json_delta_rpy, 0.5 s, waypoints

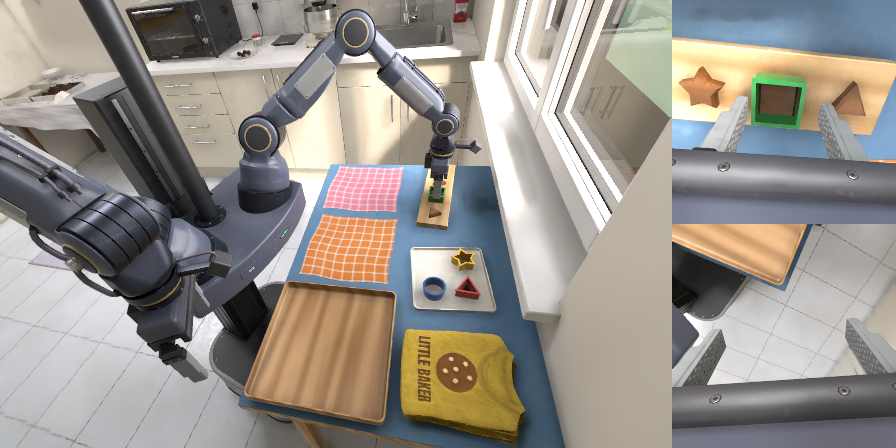R 329 -298 280, 0 0 -100, 71 -70 0, 110. L 486 442 71, 0 0 -100, 20 -98 0, 63. Base. Camera 679 -377 716, -43 59 -68, 86 49 -12

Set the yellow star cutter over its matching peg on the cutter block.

{"right": {"position": {"x": 0.4, "y": -0.8, "z": -0.5}, "rotation": {"roll": 0.1, "pitch": 0.0, "yaw": 0.0}}, "left": {"position": {"x": 106.0, "y": -164.7, "z": 4.2}, "rotation": {"roll": 0.1, "pitch": 0.1, "yaw": 17.4}}, "base": {"forward": -0.1, "left": -0.1, "turn_left": 0.0}}
